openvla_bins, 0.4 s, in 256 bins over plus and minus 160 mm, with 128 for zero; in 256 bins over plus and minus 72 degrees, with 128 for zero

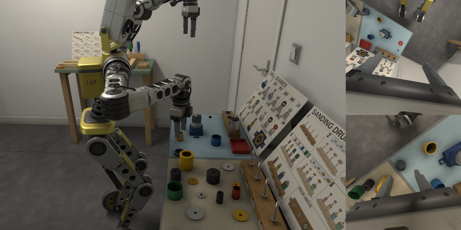R 32 67 1040, 0 90 44, 40 -40 83, 58. L 77 -392 1200, 0 90 43, -23 -42 88, 110. Base. Camera 613, 0 -90 -43

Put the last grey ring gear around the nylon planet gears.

125 157 135 127 127 128 134 128 128 128 128 128 128 255 128 128 128
